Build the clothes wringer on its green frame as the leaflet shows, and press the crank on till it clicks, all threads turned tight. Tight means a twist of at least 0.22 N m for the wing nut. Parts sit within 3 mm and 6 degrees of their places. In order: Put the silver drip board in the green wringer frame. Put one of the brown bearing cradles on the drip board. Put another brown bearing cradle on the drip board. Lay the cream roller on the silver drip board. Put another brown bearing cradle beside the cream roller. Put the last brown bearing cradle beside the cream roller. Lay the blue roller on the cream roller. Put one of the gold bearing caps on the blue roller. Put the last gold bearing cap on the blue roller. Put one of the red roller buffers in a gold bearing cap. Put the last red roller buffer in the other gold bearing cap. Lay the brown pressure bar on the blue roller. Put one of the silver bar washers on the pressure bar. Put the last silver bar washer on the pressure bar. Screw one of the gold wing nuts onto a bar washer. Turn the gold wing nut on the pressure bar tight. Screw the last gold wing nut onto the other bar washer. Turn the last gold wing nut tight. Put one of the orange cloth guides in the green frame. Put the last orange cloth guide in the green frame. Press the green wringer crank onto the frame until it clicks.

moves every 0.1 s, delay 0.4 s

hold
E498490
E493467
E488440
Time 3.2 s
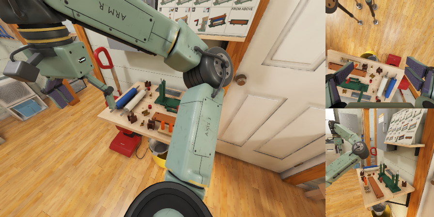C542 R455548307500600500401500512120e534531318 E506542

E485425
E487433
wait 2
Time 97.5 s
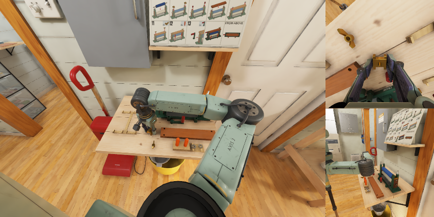C543 R488629343507599510419500559034e571569312 E521543

R500488499
R500473499
R502454498500496500500e500482496
R503443498499491500500e501475493
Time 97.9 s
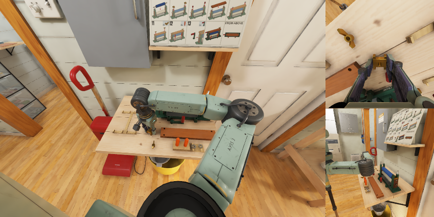C543 R488629343507599510419500559034e571569312 E521543

R506438507499487500500e500461488
R508438518499484500500e498463489
R512444531499483500500
R515453541500484500500
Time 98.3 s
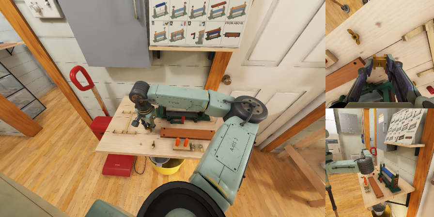C543 R488618342507599510418500557034e571564311 E521543

R518460550500485500500
R519466554501486500500
R520478554502487499500
R519489550502488499500
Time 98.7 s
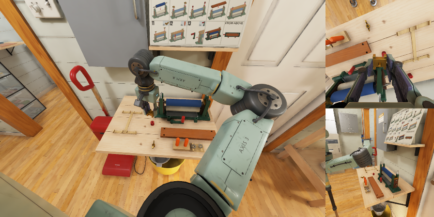C543 R492593349504599510408500538034e571552308 E521543

R514503535502491499500
R508515519502494499500e501501500
R503521507e506498495
R501522502e506501496
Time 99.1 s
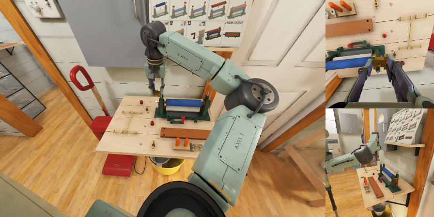C543 R499579367501599510402499520034e566549311 E521543

R500518500e505505498
R500512500
R500506500
R500503500
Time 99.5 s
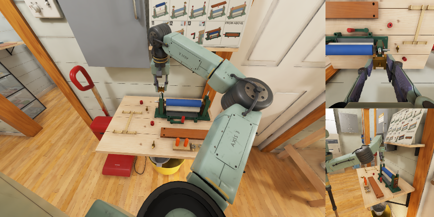C543 R504582380501599512400500509034e565550312 E521543

R500502500
hold
hold
hold
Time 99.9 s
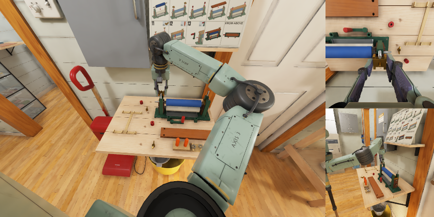C543 R504589380501599512400500509034e566552312 E521543

hold
R500501499
R499503499
R499505500500500501500
R500505500
R501506499
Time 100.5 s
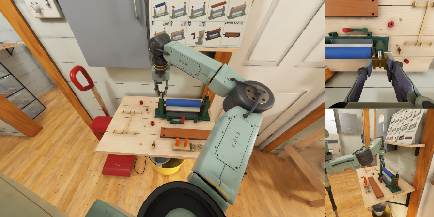C543 R504589380501599512400500509034e566552312 E521543

R500506499
R500508500
R500511500
R500514500
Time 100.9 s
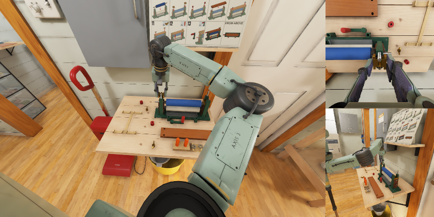C543 R504592380501599512400499509034e567553312 E521543

R500513500
R500511500
R500508499
R500505499
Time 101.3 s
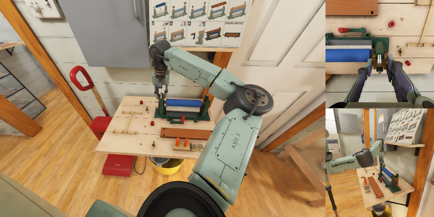C543 R504596380501599512400500509034e568555312 E521543

R500504500
hold
hold
hold
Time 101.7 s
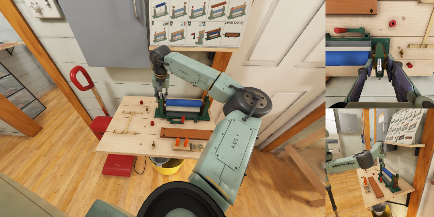C543 R504600380501599513400500509034e569557312 E521543

R500500500500500500510
R499500500500500500505
hold
hold
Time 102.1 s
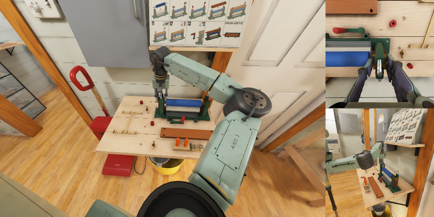C543 R504601380501599512400499509034e569558312 E521543

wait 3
R500489498500500500496
R500478494
R500474482
R499477469500498500500
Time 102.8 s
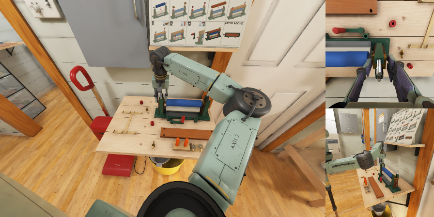C543 R504601380501599512400499509039e569558312 E521543

R495488458500493501500
R491501456500488502500
R488521466501485501500
R486538480501484499500
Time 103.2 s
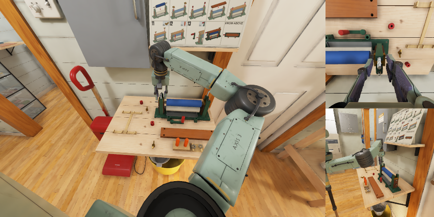C543 R504594376501599512400499509035e569554310 E521543

R484547491500489498500
R482547495499494499500
R484537495
R487524495
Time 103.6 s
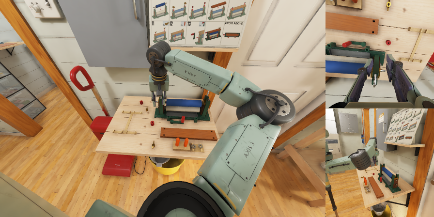C543 R500594360497599514400498494035e576556304 E521543

R491514495
R494508497
R496504498
R497503499
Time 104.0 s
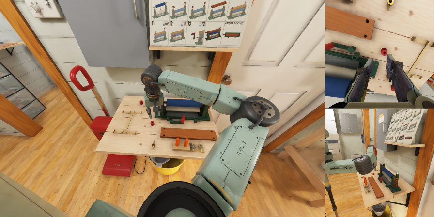C543 R493612357498599513401500483035e575563308 E521543

hold
hold
hold
R500508500
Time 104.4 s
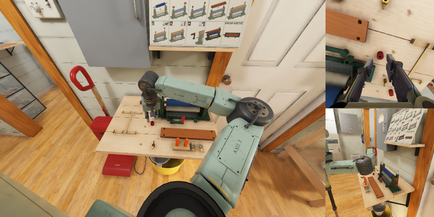C543 R490617356498599513401500483035e573565310 E521543

R499516500
R499520501501499500500
R499519501
R500514501
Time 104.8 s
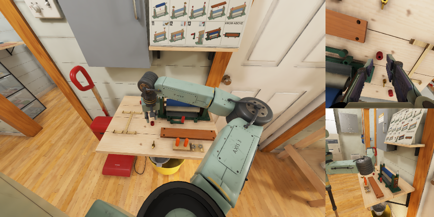C543 R490617356498599514401500483035e573565310 E521543

R500510501
R500505501
R500503500
R500502500
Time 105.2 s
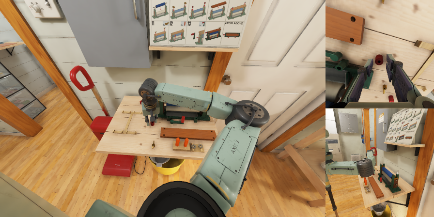C543 R489624356497599514402500482035e573569310 E521543

R500501500500500500480
hold
hold
hold
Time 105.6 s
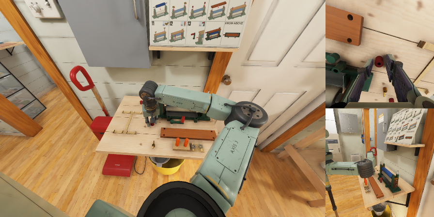C543 R489627356497599514402500482035e573570310 E521543

hold
hold
hold
R500500500500500500493
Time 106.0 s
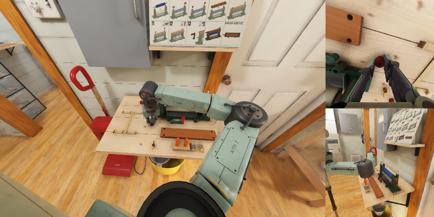C543 R489628356497599514402500482022e573570310 E521543

R500500500500500500504
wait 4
R500488499
R500474498500501500500
R501458494499502500500
R502446490499504500500
R504439493499506500500
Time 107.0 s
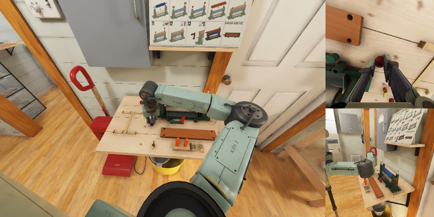C543 R489628356497599514402500482021e573570310 E521543

R507438501499508500500e494472496
R511441516499509500500
R515447530500509499500
R519456542500508499500
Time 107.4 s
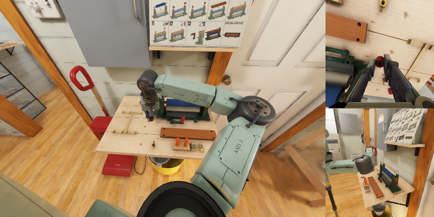C543 R490615355497599514401500484021e573562309 E521543

R521467546501507500500
R521480546501507500500
R518494539502506499500
R511509525502504499500
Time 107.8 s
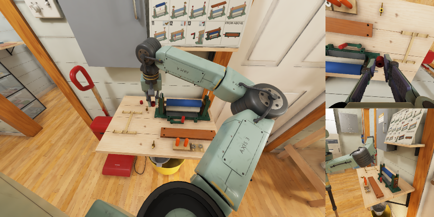C543 R494586360499599513400500497021e570550308 E521543

R505520511
R502524503
R501522501
R500517500
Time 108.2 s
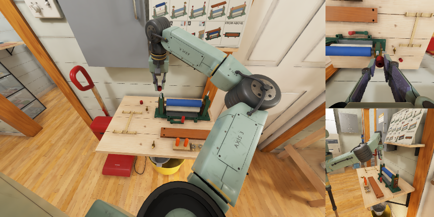C543 R502577375500599513400499506021e565547311 E521543

R500511500
R500506500
R500504500
hold
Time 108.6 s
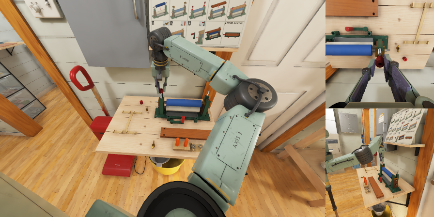C543 R504584380501599515400500508021e566551311 E521543

hold
hold
hold
hold
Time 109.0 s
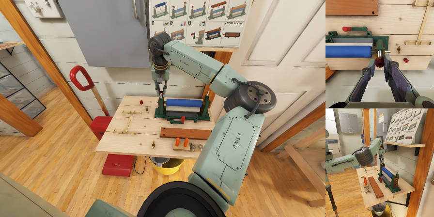C543 R504589380501599515400500508021e567552311 E521543

R500502500500501499500
R500503500
R500504499500500498500
R500505499
R500506500
R500507500
R500507500
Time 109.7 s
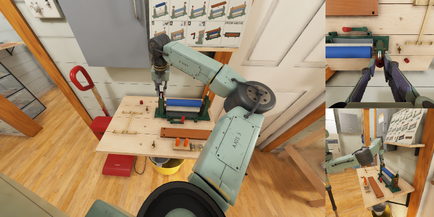C543 R504589380502599515400501509021e567552311 E521543

R500507500
R500507500
R500506500
R500505500
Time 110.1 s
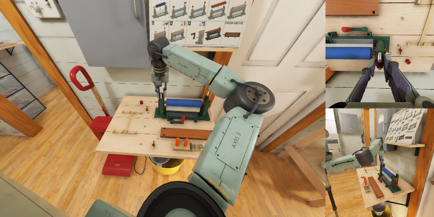C543 R504592380503599515400502509021e567553311 E521543

R500504500
hold
hold
hold
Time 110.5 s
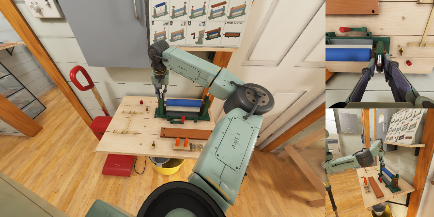C543 R504595379503599515400502509021e568554312 E521543

R500500500500500500510
R500500500500500500509
hold
hold
hold
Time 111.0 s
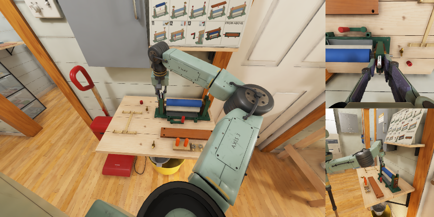C543 R504596380503599515400502509021e568555312 E521543

hold
R500490499
R499480498500500500505
R492474502
R484477507501499500500
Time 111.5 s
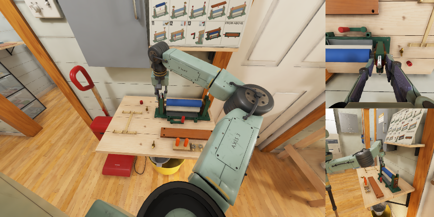C543 R504596380503599515400502509030e568555312 E521543

R473490514502496500500
R464506519504493500500
R458522522506492500500
R457534522508491501500
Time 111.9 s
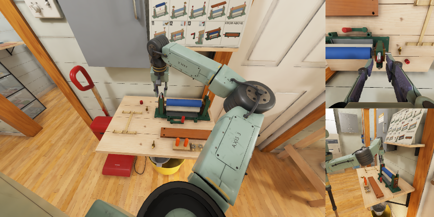C543 R503589380503599515400502509035e566551312 E521543

R458540523509491502500
R462541523510492502500
R466538523510492502500
R474531520509493502500
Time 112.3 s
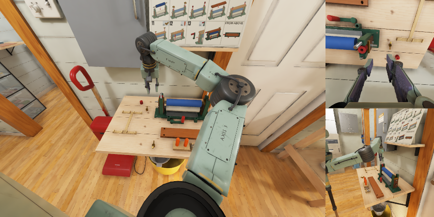C543 R489590387502598520400502501035e556551319 E521543

R483524516507495502500
R490518512505497502500
R495512507504498501500
R497508504
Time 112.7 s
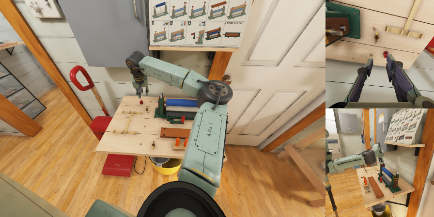C543 R474605396498595531400501490035e548560326 E521543

R499505501
R500503501501499501500
hold
R500501500500500500500
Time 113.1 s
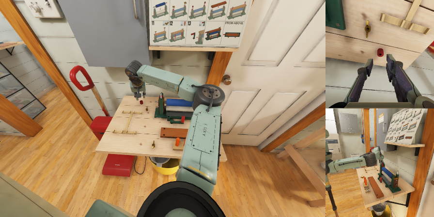C543 R468614402494592539401500484035e546564328 E521543

hold
R500500500
hold
hold
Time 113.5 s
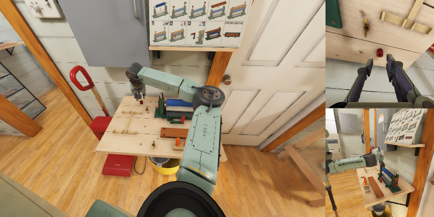C543 R467616403492591540402500482035e547565328 E521543

R499509502
R499518503
R499522504
R499521505
R499517504
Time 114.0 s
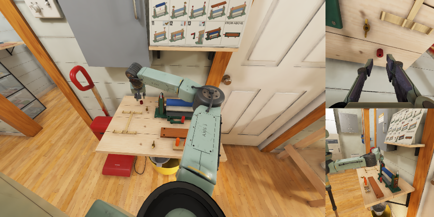C543 R467616403493591540402500483035e547565328 E521543

R500511503
R500506502
R500504501e501506500
hold
